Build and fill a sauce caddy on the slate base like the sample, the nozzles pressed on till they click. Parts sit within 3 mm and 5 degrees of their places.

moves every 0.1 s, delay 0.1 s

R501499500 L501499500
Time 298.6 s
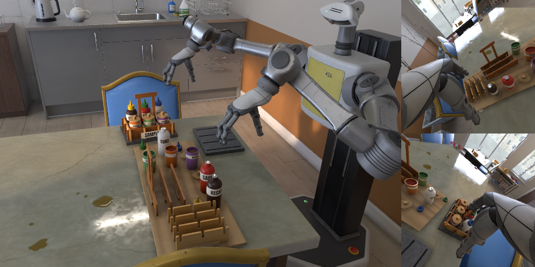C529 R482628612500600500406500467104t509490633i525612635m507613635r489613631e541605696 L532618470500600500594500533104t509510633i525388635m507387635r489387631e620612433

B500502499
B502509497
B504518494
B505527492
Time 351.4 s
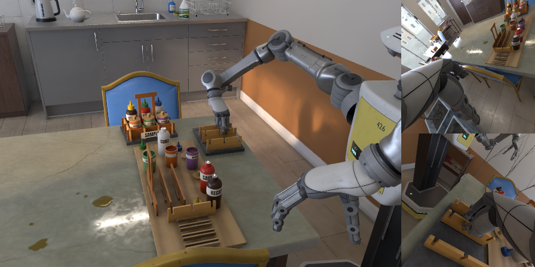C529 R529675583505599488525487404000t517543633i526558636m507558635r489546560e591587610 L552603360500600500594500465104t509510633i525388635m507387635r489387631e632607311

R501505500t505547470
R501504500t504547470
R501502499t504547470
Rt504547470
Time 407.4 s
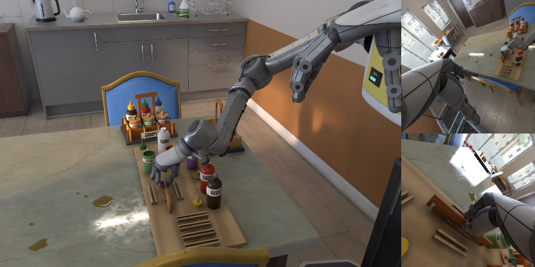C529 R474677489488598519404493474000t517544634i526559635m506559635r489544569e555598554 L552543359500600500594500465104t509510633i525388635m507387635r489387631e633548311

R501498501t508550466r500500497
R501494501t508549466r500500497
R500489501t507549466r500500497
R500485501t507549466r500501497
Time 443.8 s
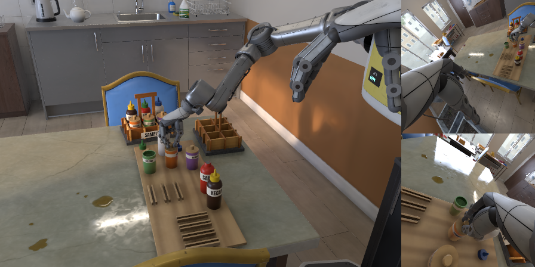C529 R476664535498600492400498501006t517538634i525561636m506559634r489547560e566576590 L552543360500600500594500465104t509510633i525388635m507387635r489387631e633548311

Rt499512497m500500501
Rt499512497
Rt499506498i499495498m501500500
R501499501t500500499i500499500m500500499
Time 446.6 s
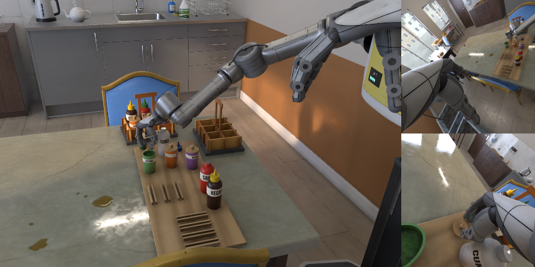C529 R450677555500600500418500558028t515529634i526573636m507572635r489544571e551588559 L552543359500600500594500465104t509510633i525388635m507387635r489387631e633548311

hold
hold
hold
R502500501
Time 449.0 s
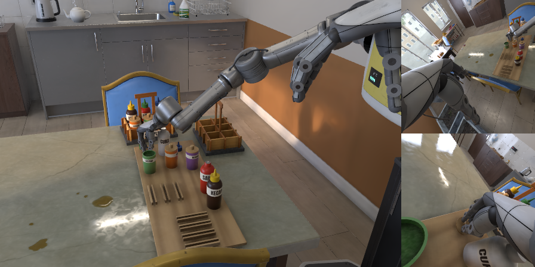C529 R450681555500600500418500558007t516539635i526560636m507563636r489543571e551592555 L552543359500600500594500465104t509510633i525388635m507387635r489387631e633548311

Rt502515494i498495496m500495496r500500497
Rt501512496i499495498m500495498r500500497
R502497500t501508497m500496498r500500497
R501491500t500508498r500500497
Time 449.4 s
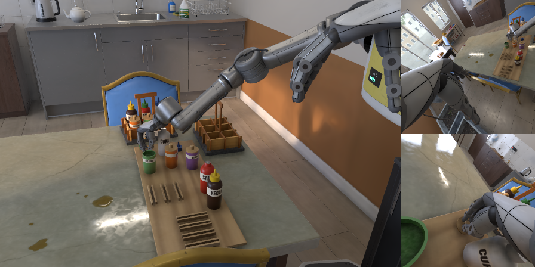C529 R450681555500600500418500558006t517540634i526561636m507564635r489544567e551592555 L552543359500600500594500465104t509510633i525388635m507387635r489387631e633548311

R501483501t500508498r500500497
R502473501t500509497r500500497
R503466497500499500500
R504462488500495500500t501510497r500501497e497475520
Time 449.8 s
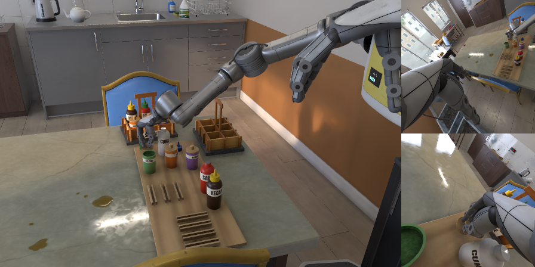C529 R450670554499600501418499557006t517540634i526561636m507564635r489544564e551585563 L552543360500600500594500465104t509510633i525388635m507387635r489387631e633548311

R507463478500490499500t501511497m499495499r500501497e497474518
R510466467500486499500t501512496i498494498m499494498e498477514
R511473459499483499500t501512496r500501498e499483509
R512483456499481499500t501512496i498493497e497489502
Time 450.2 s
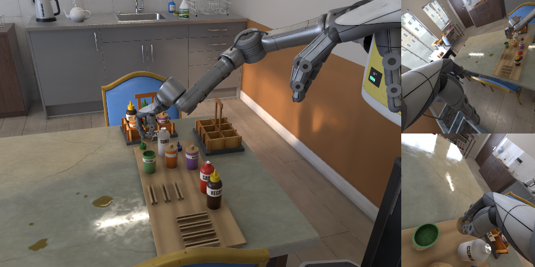C529 R453658542499600501409499542006t517540634i526561636m506564635r489545561e551576570 L552543360500600500594500465104t509510633i525388635m507387635r489387631e633548311

R511493459500482499500t501512496r499502499e498496497
R509500467500486500500t500512496e496499493
R507505476499490500500t500510497i499494498m500495498e497503492
R505508486499493500500t500509497i499495498m500496498
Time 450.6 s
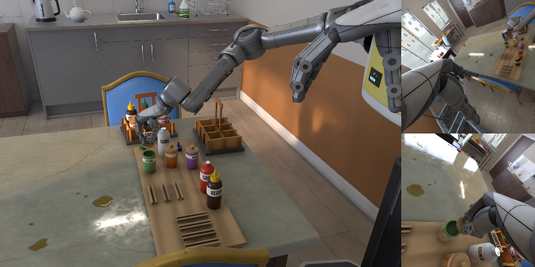C529 R456657527500600501402499522006t517540634i526561635m506564635r488547560e550575569 L552543359500600500594500465104t509510633i525388635m507387635r489387631e633548311

R503509492499496500500t500508497
R502506498t500508497
Rt500508498
Rt500509498
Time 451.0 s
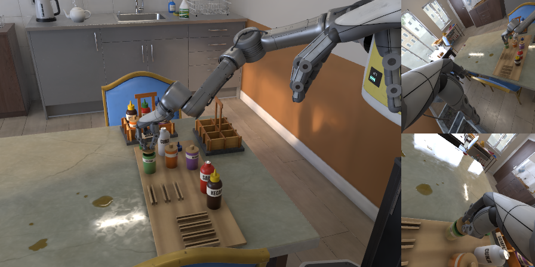C529 R456660525500600500402500519006t517540634i526561635m506563635r488547560e550576568 L552543360500600500594500465104t509510633i525388635m507387635r489387631e633548311

Rt499509498i499496499
Rt499509497
R502501500499500500500t499509497
R502503500498500500500t499508497i499495498
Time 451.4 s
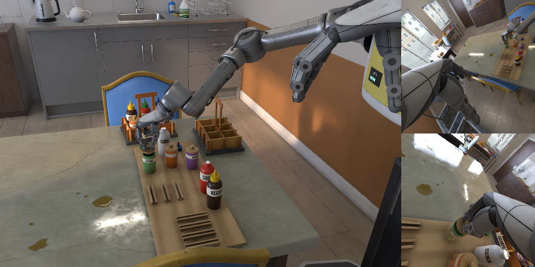C529 R456660525500600500402500519006t517540634i526561636m506564635r488547560e551577568 L552543359500600500594500465104t509510633i525388635m507387635r489387631e633548311

R502506500498500500500t499508497
R502507500t499508497
R502507500t499509497m501496499
R501505501t499509497
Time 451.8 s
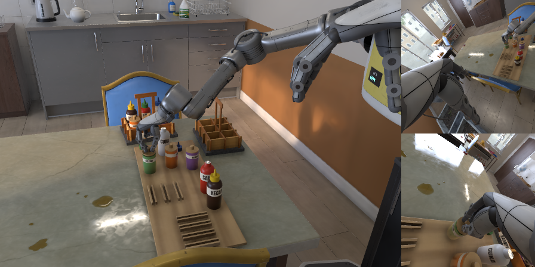C529 R457663524500600498402500519006t517540634i526561635m507564635r488547560e551579568 L552543359500600500594500465104t509510633i525388635m507387635r489387631e633548311

Rt499509498
R501500501t499509498i499496499
Rt499509498
Rt499508497
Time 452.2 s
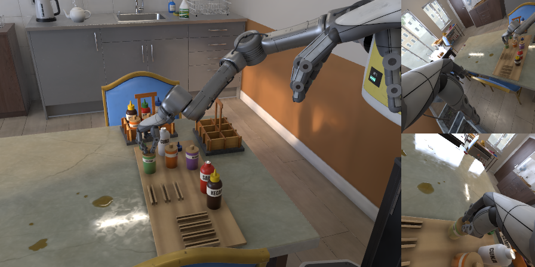C529 R457664524500600498402500519006t517540635i526561636m507564635r488547560e551579568 L552543359500600500594500465104t509510633i525388635m507387635r489387631e633548311

Rt499506498i499496499m500497499
R501499501t500502500i500499500m500499500
Rt500500501i500501500m500501500
R501498501t500499500
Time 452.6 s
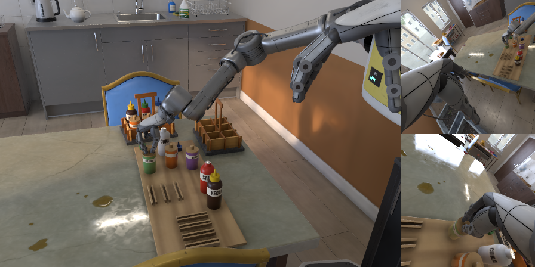C529 R457663524500600498402500519008t517539635i526562636m507565636r488547560e551579568 L552543359500600500594500465104t509510633i525388635m507387635r489387631e633548311

R501496501i500501500m500501500
R501492501t500499499i500501499m500501499
R502486501t500497500i500504500m500504500
R503480503500501500500t499492500i500508500m500508500r500498504
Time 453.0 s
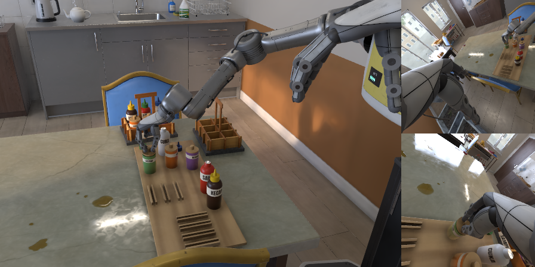C529 R457660524500600498402500519014t516536635i526565636m507568635r488547560e551577569 L552543359500600500594500465104t509510633i525388635m507387635r489387631e633548311

R506476509500504500500t498490499i500510500m500509500r500499505
R511476518500507500500t499491500i500509500m500508500r501499506
R516479527500511500500t499495500m500503500r501499506e506484521
R521484535500515499500r500499505
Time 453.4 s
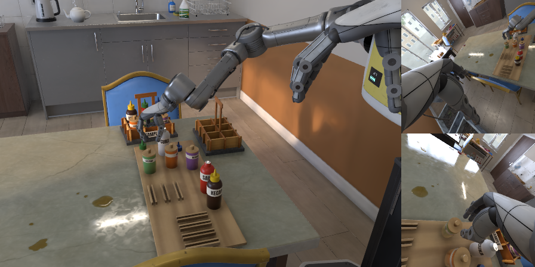C529 R461651531499600498404499528033t515527634i526575636m507577635r489545567e554572577 L552543359500600500594500465104t509510633i525388635m507387635r489387631e633548311

R524488541501517499500m500499500r500499504
R526493545501518499500
R526497545501519499500
R526501544501519499500
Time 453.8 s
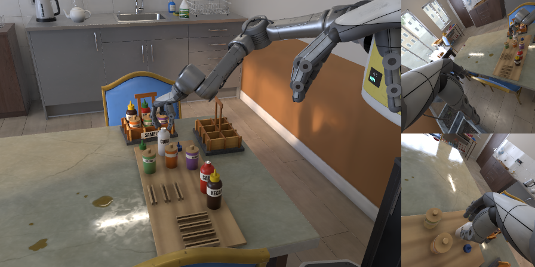C529 R472648548499600499414500552033t515526635i526575636m507576635r489544571e561568588 L552543360500600500594500465104t509510633i525388635m507387635r489387631e633548311

R524506541501517499500e515498517
R520516535501514499500e510502510
R516527527500512499500
R510537517500508500500
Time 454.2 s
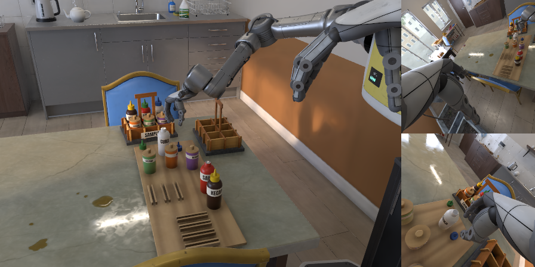C529 R480654562500600500427500569033t515526635i526575636m507576635r489544571e567569593 L552543360500600500594500465104t509510633i525388635m507387635r489387631e633548311

R506542510501504500500
R504537504
R502527501
R501518500
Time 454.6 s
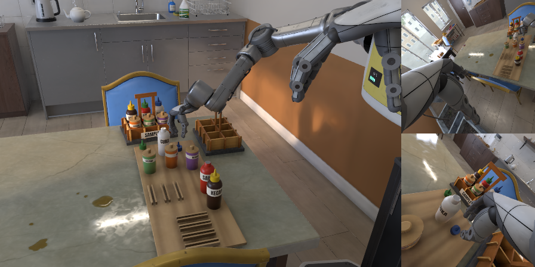C529 R482669564500600500430500571033t515526635i526575636m507576635r489544571e568579590 L552543360500600500594500465104t509510633i525388635m507387635r489387631e633548311

R502513501
hold
R501501500
Re497498498
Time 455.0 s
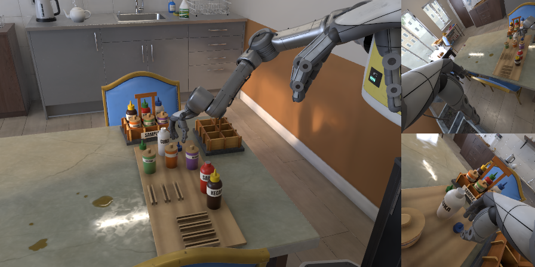C529 R482673565500600501430500571033t515526635i526575636m507576635r489544571e568581589 L552543360500600500594500465104t509510633i525388635m507387635r489387631e633548311

hold
hold
R501509501
R501518501
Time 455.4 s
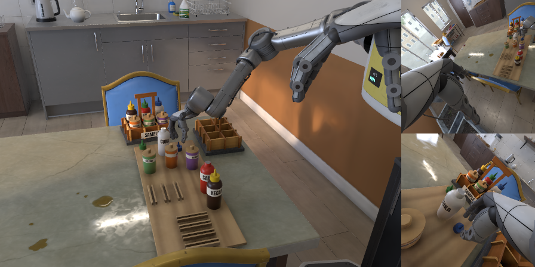C529 R482676565500600501430500571033t515526635i526575636m507576635r489544571e567582588 L552543360500600500594500465104t509510633i525388635m507387635r489387631e633548311

R501521500
R500517500
R501513500
R502508500
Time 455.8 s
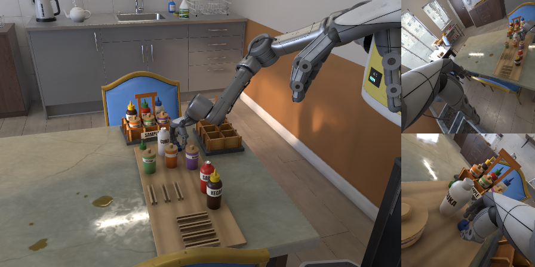C529 R482682565500600501430500571033t515526635i526575636m507576635r489544571e567587585 L552543360500600500594500465104t509510633i525388635m507387635r489387631e633548311

R501503500
hold
hold
hold
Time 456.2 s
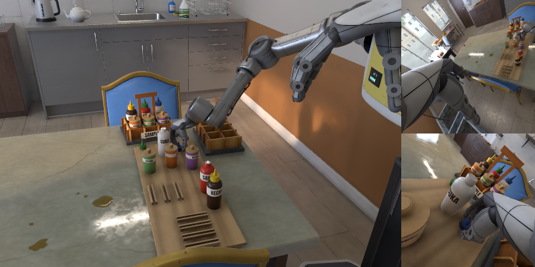C529 R482683564500600501430500571033t515526635i526575636m507576635r489544571e567588585 L552543360500600500594500465104t509510633i525388635m507387635r489387631e633548311

hold
hold
R500499500
hold
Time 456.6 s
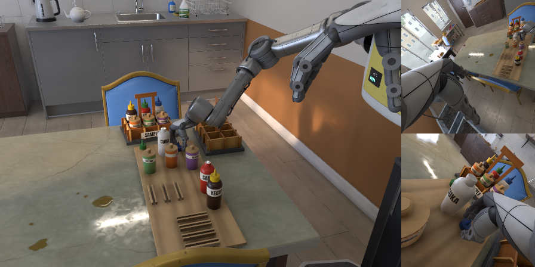C529 R482683564500600501430500571033t515526635i526575636m507576635r489544571e567588585 L552543360500600500594500465104t509510633i525388635m507387635r489387631e633548311

hold
hold
Rt501505500i500496500m500496500
Rt501506500i500494500m500495500
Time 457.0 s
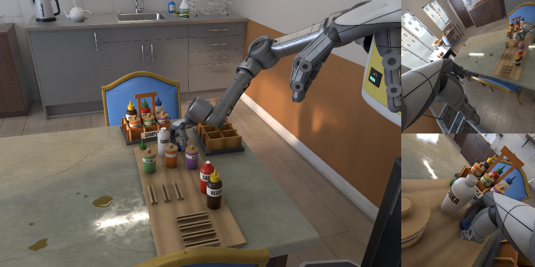C529 R482683564500600501430500571031t515527635i526575636m507575635r489544571e567588585 L552543360500600500594500465104t509510633i525388635m507387635r489387631e633548311

Rt501506500i500494500m500495500
Rt500501500i499494500m500498500
Rt500505498i499497499m499498499
Rt501511497i499496498m499496498r500500498
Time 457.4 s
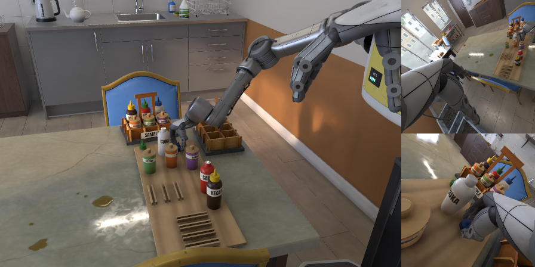C529 R482683564500600501430500571025t515530634i526570636m507571635r489544571e567588585 L552543360500600500594500465104t509510633i525388635m507387635r489387631e633548311

Rt502516496i499495498m500494498r500500497
Rt501512497m500496498r500500497
R501495500t501511497r500500497
R501488500t500510497m500495498r500500497e497491502
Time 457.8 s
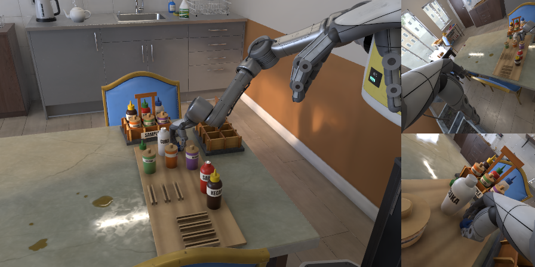C529 R482682564500600501430500571023t515532634i526571636m507571635r489544567e567587585 L552543360500600500594500465104t509510633i525388635m507387635r489387631e633548311

R500478500t500510497r500500497
R501469501t500510498r500501497
R501460500t500510498r500501497
R499449500500498500500t500511497r500501497e500469515
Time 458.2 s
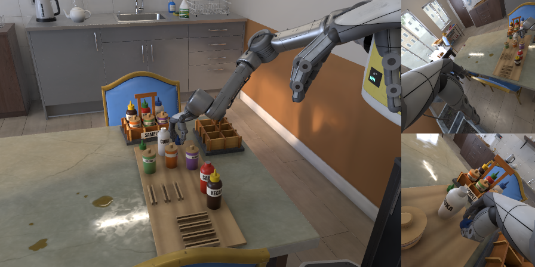C529 R481668564500600501430499571023t515531634i526570635m507571635r489545563e567580589 L552543360500600500594500465104t509510633i525388635m507387635r489387631e633548311

R497448499500493500500t500513496i499493498m500494498r500501497e500465515
R495456497500486499500t500515496i499492498
R492467495499482499500t500515496m500493498r500501499
R491475495499481499500t500515496
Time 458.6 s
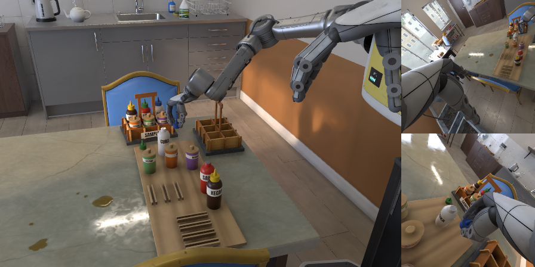C529 R479653563500600501419500558023t515532634i526570635m507571635r489546560e568567595 L552543360500600500594500465104t509510633i525388635m507387635r489387631e633548311

R491483496500481500500t500515496
R491490496500480500500t500515496
R491494496499480500500t500515496
R491497495499480500500t500515496
